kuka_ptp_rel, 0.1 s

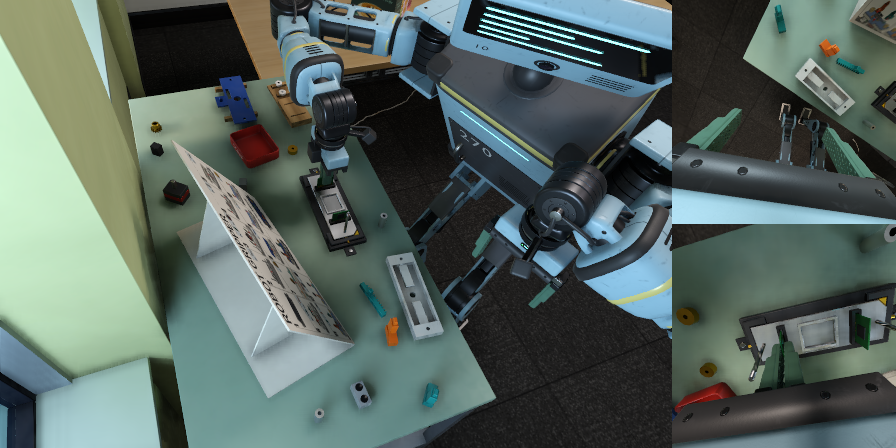R joints 121 60 -92 133 -93 89 94, 385 -241 59, 0 -1 -100, 35 94 -1, 4. L joints 132 50 -71 127 112 -107 81, 380 206 227, 0 0 -100, 0 -100 0, 110. Torso joints 331. Base. Camera 888 267 874, -43 -39 -81, -75 65 9

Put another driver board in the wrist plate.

R: PTP_REL {A1 -0.54, A2 -0.05, A3 -0.26, A4 -0.09, A5 -0.69, A6 -0.34, A7 -0.01}
R: GRIP(0.0)
